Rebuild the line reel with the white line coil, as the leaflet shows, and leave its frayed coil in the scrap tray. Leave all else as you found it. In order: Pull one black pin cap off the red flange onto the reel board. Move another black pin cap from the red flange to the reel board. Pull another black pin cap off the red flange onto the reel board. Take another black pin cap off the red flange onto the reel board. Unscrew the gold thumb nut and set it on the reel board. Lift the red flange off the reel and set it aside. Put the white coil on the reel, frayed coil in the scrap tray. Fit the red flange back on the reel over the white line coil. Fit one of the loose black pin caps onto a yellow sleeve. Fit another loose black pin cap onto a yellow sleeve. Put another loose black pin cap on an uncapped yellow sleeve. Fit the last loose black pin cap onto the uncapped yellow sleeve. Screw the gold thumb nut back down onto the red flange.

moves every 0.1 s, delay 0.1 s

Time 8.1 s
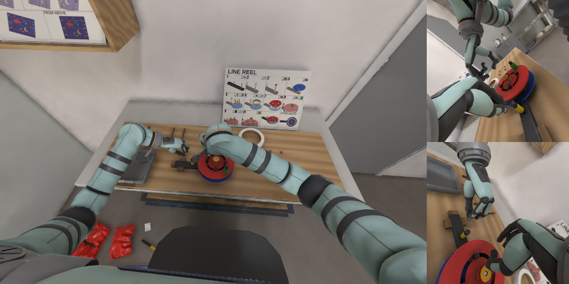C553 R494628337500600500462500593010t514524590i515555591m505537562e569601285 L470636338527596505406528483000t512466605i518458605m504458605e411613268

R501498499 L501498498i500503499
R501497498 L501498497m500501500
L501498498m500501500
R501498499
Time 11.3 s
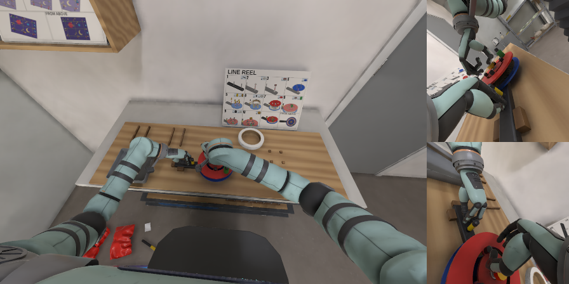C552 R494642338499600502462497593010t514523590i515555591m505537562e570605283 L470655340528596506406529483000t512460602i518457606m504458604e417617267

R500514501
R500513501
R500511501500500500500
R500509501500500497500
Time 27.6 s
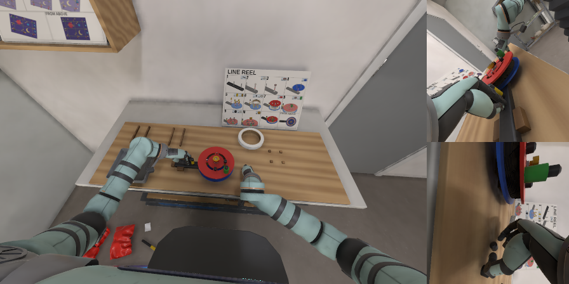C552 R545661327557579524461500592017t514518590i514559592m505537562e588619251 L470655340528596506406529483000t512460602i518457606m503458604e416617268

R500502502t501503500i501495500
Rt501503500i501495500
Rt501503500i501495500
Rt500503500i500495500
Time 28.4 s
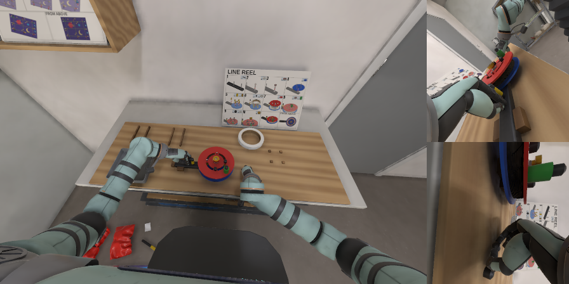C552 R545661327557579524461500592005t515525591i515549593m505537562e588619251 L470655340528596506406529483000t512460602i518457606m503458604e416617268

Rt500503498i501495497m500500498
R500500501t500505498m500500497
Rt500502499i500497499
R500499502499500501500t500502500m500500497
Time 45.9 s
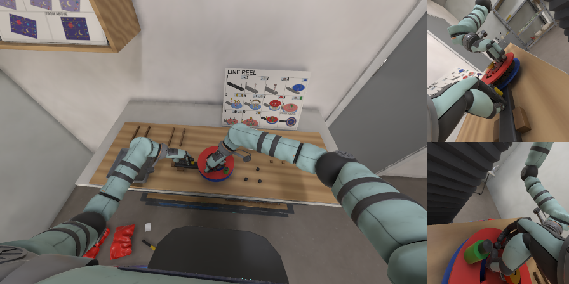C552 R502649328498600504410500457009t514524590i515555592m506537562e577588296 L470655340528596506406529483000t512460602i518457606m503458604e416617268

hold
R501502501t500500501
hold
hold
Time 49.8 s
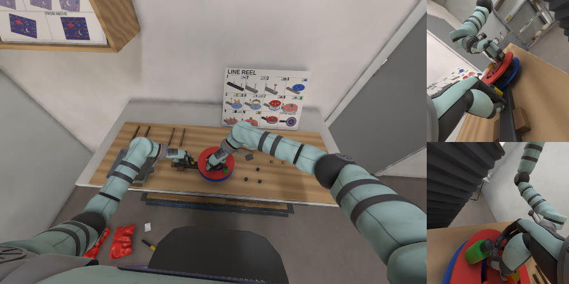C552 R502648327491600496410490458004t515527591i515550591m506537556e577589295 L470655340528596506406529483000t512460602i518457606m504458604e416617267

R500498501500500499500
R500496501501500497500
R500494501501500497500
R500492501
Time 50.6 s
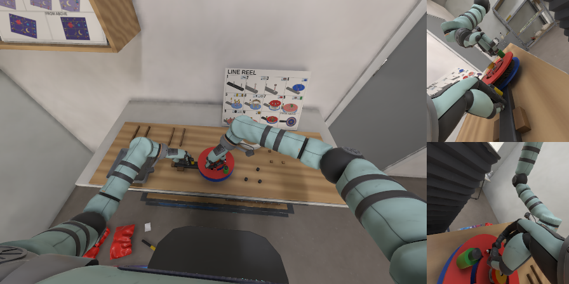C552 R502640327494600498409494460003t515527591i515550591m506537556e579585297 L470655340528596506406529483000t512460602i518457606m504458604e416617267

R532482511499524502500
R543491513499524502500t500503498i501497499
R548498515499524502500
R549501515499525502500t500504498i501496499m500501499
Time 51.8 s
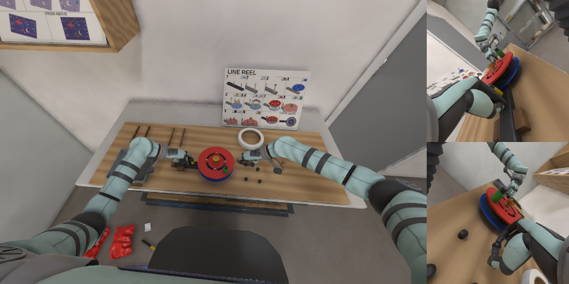C552 R537658337489599503404489525003t514528590i515549591m506538554e604591278 L470655340528596506406529483000t512460602i518457606m504458604e416617267

R499513501i501496498
Rt501502499i501497499m500500501
Ri500498499m500500502
Rm500500503
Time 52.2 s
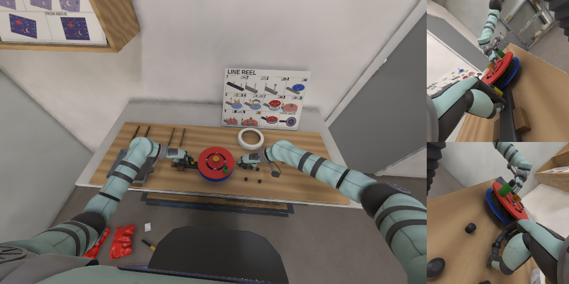C552 R537662337490599503404489525003t515528590i516549592m506537554e602594278 L470655340528596506406529483000t512460602i518457606m504458604e416617267

hold
Rt500501500i500499500m500500501
R499500502499499500500t499500500i501500500m500500499
Rt500499500i500501500m500500498
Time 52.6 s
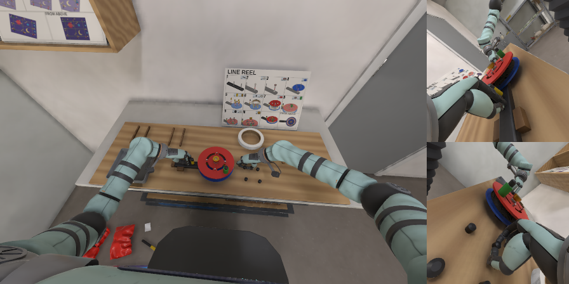C552 R537662337490599503404489525004t515528590i515550592m506537556e602594278 L470655340528596506406529483000t512460602i518457606m504458604e416617267

R500500501500499500500t500498500i500501500
Rt500497500i500502500
Rt500496500i500503499
R500491501500503499500t499490500i499509499m500499503
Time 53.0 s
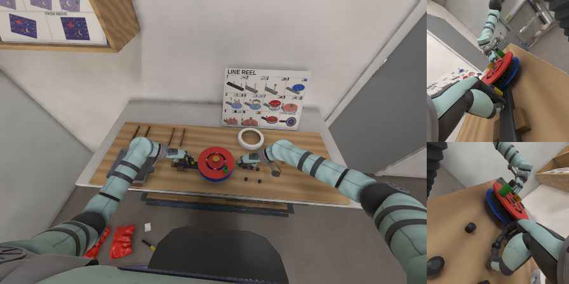C552 R537662337490599503404489524006t515526590i515552592m506537554e601594278 L470655340528596506406529483000t512460602i518457606m504458604e416617267

R499476501499509499500t498486500i498511499m500500505e516481503
R499463501498517499500t499492500m500500505
R500455501498524499500i499505500m499500505
R496455501497528499500t500501500
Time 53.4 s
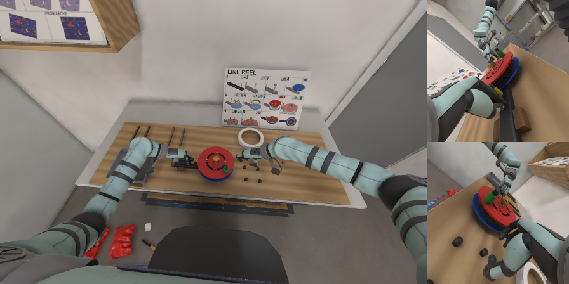C552 R537650337493600503410492542023t513514590i514562591m506537559e608587279 L470655340528596506406529483000t512460602i518457606m504458604e416617267

R489460500497531499500m500500503
R479470501497533499500
R467483503498533498500m500500501
R457493504498533498500
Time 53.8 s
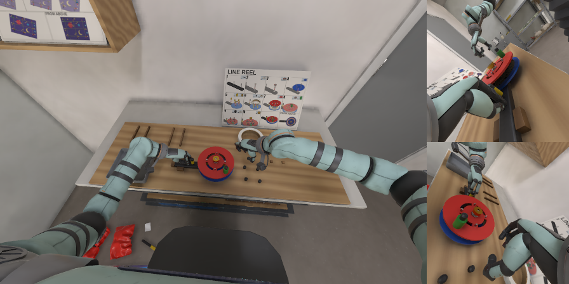C552 R530635337496600502439496579023t513515590i513564591m505537562e610582280 L470655340528596506406529483000t512460602i518457606m503458604e416617268

R451498504498534498500
R452503503498533498500
R457509502498529498500
R469516501499521498500
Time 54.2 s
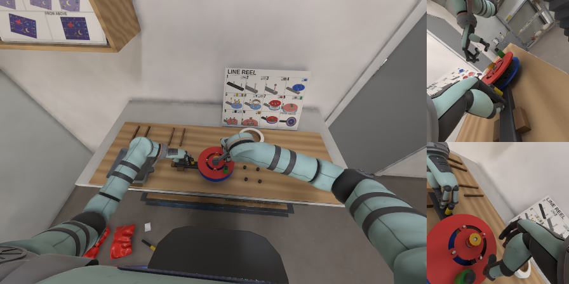C552 R510635338499600501485499599023t513515590i513564591m505537562e588594287 L470655340528596506406529483000t512460602i518457606m503458604e416617267

R484523500
R495525500
R499521500
R500513501
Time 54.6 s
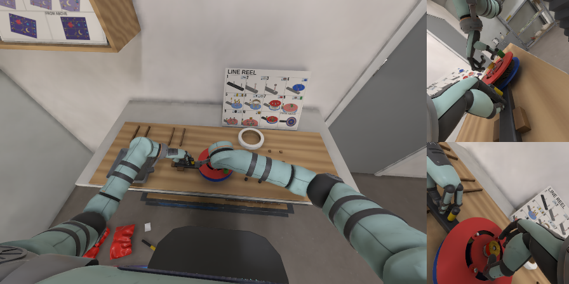C552 R504644338500600500498500600023t513515590i513564591m505537562e574600287 L470655340528596506406529483000t512460602i518457606m503458604e416617267

hold
R500501501
hold
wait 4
R501500501500501500500t501504500i501495500
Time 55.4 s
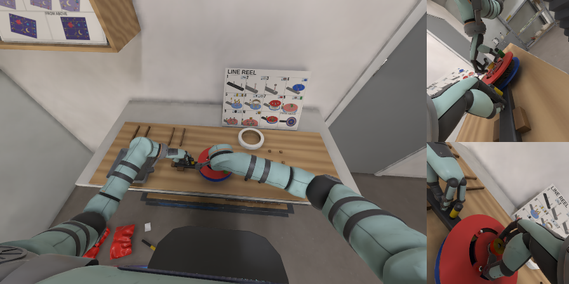C552 R504646338500600500498500600023t513515590i513564591m505537562e574601286 L470655340528596506406529483000t512460602i518457606m503458604e416617267

hold
hold
R500500501499499500500t500503500i500495500
hold
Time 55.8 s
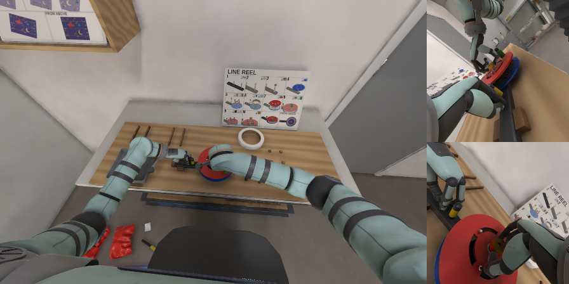C552 R504646338500600500498500600017t514519590i514559591m505537562e574601286 L470655340528596506406529483000t512460602i518457606m503458604e416617267

R500500502t500502500i500496500
Rt500503499i501496498m500500499
Rt501514495i502486493m500500497
Rt503524489i505479486
Rt503525487i505478485m500500497
Rt504527486i505476485m500500497
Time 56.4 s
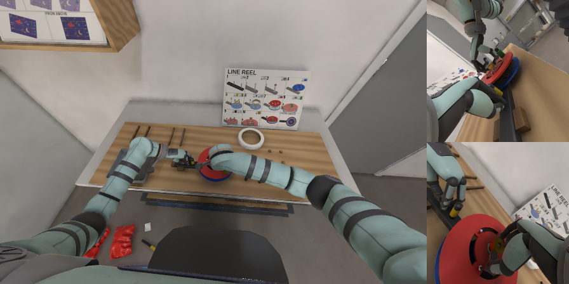C552 R504646338500600500498500600012t513521590i515554590m505537560e574601286 L470655340528596506406529483000t512460602i518457606m503458604e416617267

hold
Rm500500497
hold
R500500502500497500500
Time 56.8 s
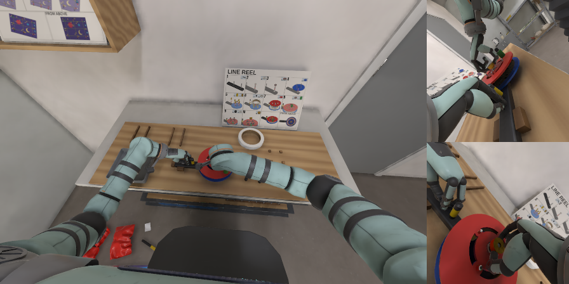C552 R504646338500600500498500600011t513522591i515555591m505537556e574601286 L470655340528596506406529483000t512460602i518457606m503458604e416617267

R500500502500492500500t505526485i505476484m500500498
R500500502500487500500
R500500502500483500500
R500500502499482500500t503526484m500501498e514486507
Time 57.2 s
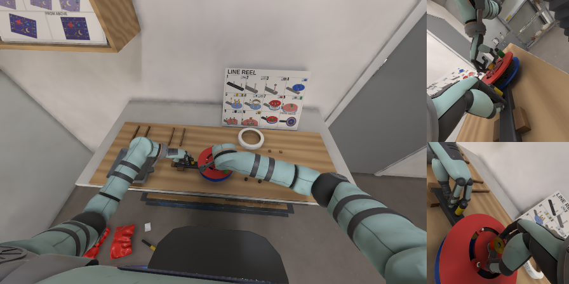C552 R504646338501600501483499598011t516522591i515555591m505537554e577599287 L470655340528596506406529483000t512460602i518457606m503458604e416617267

R499500502499482501500
R499500502500481501500
R498500502500480500500
R498500501499478500500
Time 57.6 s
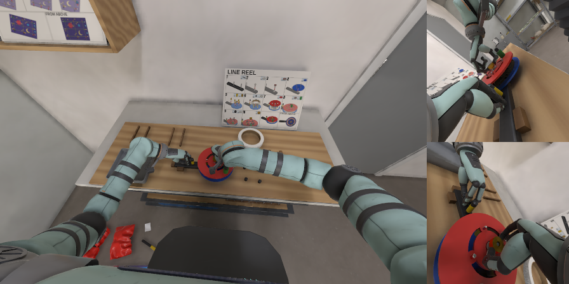C552 R504646338500600501456499590011t521523590i515555591m505538553e583594290 L470655340528596506406529483000t512460602i518457606m504459604e416617267

R498500501499474500500
R497501501499468500500t495525485i506475483
R497501500498459500500
R498501500499454500500
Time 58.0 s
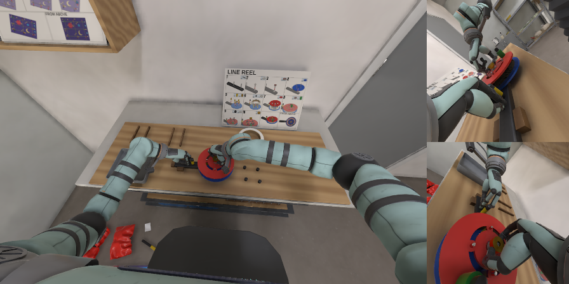C552 R504646338501600500422501562010t519524590i514555591m505538553e586586293 L470655340528596506406529483000t512460602i518457606m504459604e416617267

R499501502500454500500
R499500503499454500500
R498500502499453500500
R498500501499464501500
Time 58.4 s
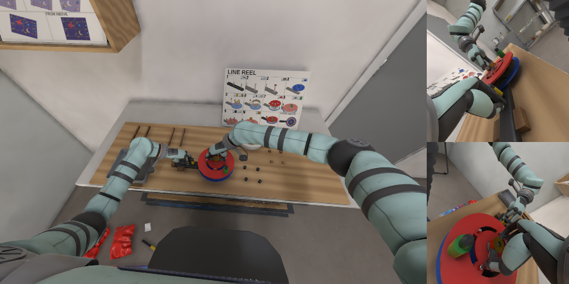C552 R504646338501600501400501496011t516524590i514556591m505538553e582579299 L470655340528596506406529483000t512460602i518457606m504459604e416617268

R499500501499483501500
hold
hold
R499500501499499499500t499520489i504479488
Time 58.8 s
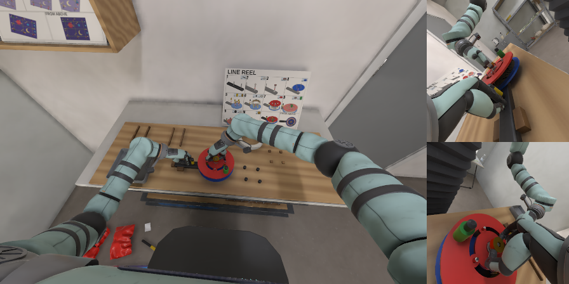C552 R503646338499600501404499472011t516523591i514556591m505538553e575581300 L470655340528596506406529483000t512460602i518457606m504459604e416617267

R499500500t499507497i501492497
Rt500499500i500499500
R499500501t500499500i499501500
R498500505500501500500t500498499
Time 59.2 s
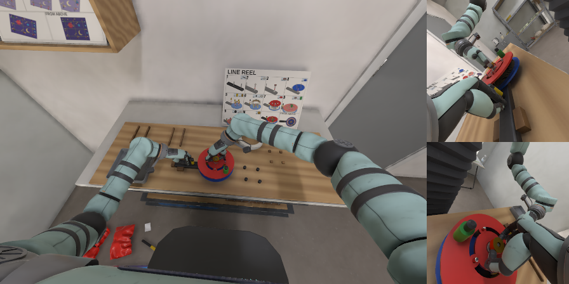C552 R503646338500600500404500471013t516522591i514557592m505538553e574581300 L470655340528596506406529483000t512460602i518457606m504459604e416617267

R498501510t500498499i500501499
R505500512t499496500i500504499m500500502
R512499510t498497500m500499505
R507500502m500498506
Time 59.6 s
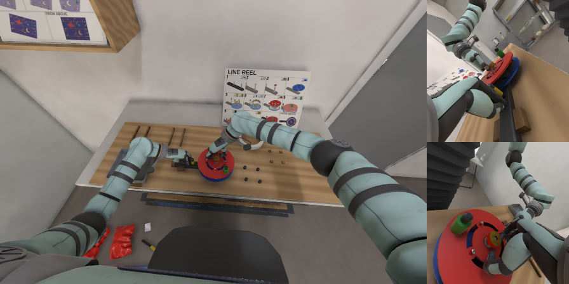C552 R505646342499600500404500472018t516518591i514560591m505538554e573581300 L470655340528596506406529483000t512460602i518457606m504458604e417617267

R499500493m500499506
R499500488t499501500i500498500m500500505
R503501487
R509501490i500496500
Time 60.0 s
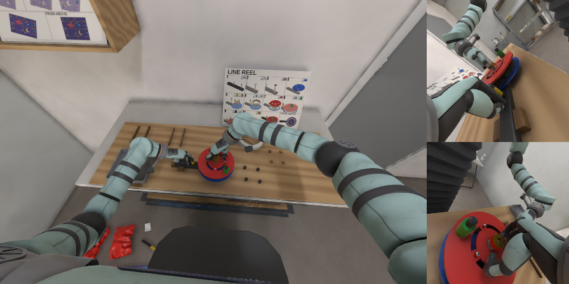C552 R505646338500600501404500472020t514518591i513564592m505536561e576581299 L470655340529596506406529484000t512460602i518457606m504458604e417617267

R509500492i501495499m500500501
R492500493
R476500493i501494499
R483500500i500498500
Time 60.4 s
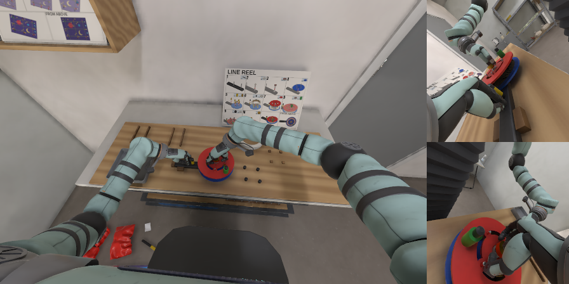C552 R503646334500600501404500472017t514518591i514560591m505536562e579582298 L470655340528596506406529483000t512460602i518457606m504459604e416617267

R497500508i500501500
R500500513
R496500515t496503499
R490500513t495503498
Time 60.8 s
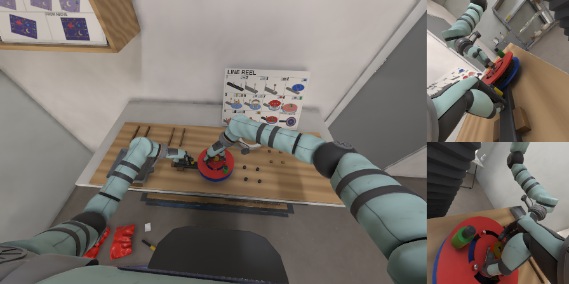C552 R502646337500600501404500472020t517516592i514560591m505536562e574582300 L470655340528596506406529483000t512460602i518457606m504459604e416617268

R489500509t495504498
R505499508t497504498
R523499508500500499500
R518499502t501500500
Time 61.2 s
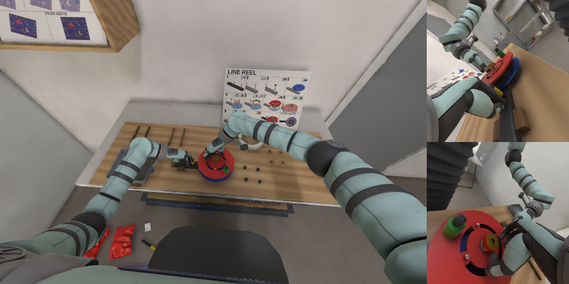C552 R503646341500600500404500472017t512519590i514560591m505536562e571582300 L470655340529596506406529483000t512460602i518457606m504459604e417617267

R503500494e509497500
R500501489t502498501
R503500487
R508500490i501497499
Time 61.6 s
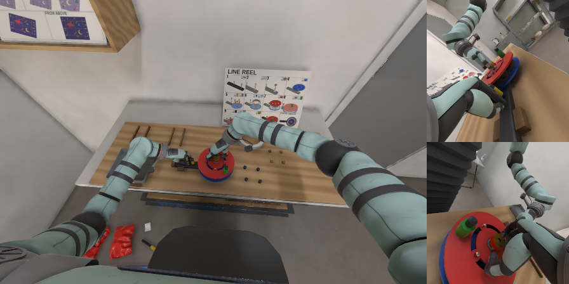C552 R505646338500600500404500472019t513518590i513563592m505536562e576581299 L470655340529596506406529483000t512460602i518457606m504459604e417617267

R509500492i501495499
R493500492
R476500493i500494499
R482500500i500499500
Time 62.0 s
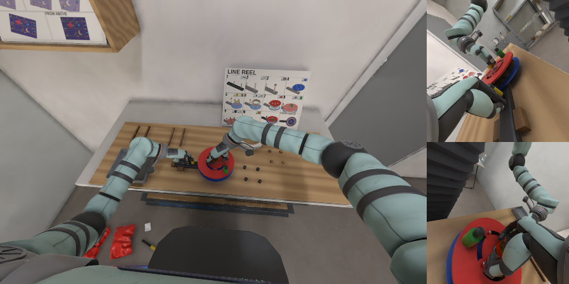C552 R504646334500600500404500472018t514517591i514560591m505536562e579581299 L470655340528596506406529483000t512460602i518457606m504459604e416617267

R497500509i500501500
R500499513t498503499
R496500515t496503499
R490500512t495504499
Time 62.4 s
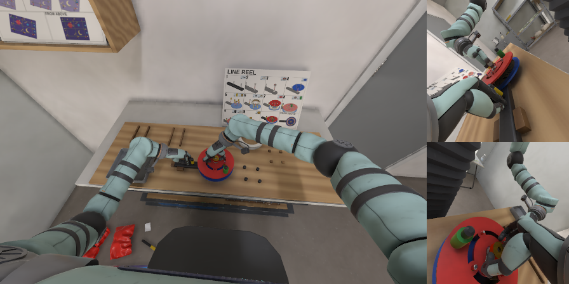C552 R502646337500600500404500472020t517516591i514560591m505536562e574581300 L470655340528596506406529483000t512460602i518457606m504459604e416617268

R489499509t495504498
R506499509t497505498
R524500509
R518500502t501500500
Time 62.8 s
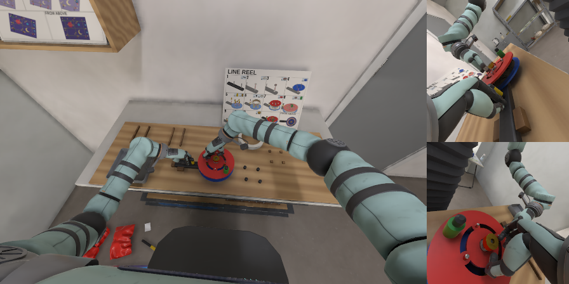C552 R503646341500600500404500472016t512519590i514560591m505536562e571581300 L471655340529596506406529483000t512460602i518457606m504459604e417617267

R502500493
R499500489t502498501
R503500488e513498498
R509500490
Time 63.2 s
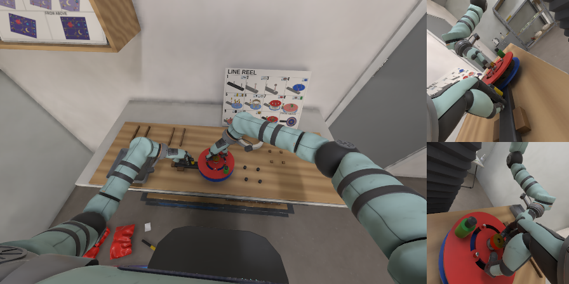C552 R505645338500600500404500472019t513519590i513563592m505536562e576582299 L470655340529596506406529483000t512460602i518457606m504459604e417617267

R509500492i500496499
R493500492i501494499
R476500493i501493499
R482500500i500498500
